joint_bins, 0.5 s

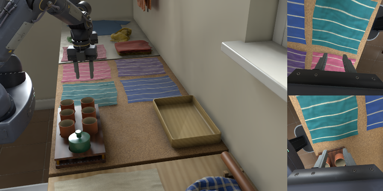R joints -15 44 30 101 -42 62 -12, 392 23 152, 0 -1 -100, 98 -18 0, 46. L joints 10 21 9 112 -31 50 -65, 409 250 142, 0 0 -100, -100 -10 0, 45. Torso joints 525. Base. Camera 399 -1222 676, 17 88 -45, 98 -19 -1

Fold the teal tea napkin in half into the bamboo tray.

118 161 117 120 109 107 125 106 131 153 121 139 106 94 122 104 128 128 128 128
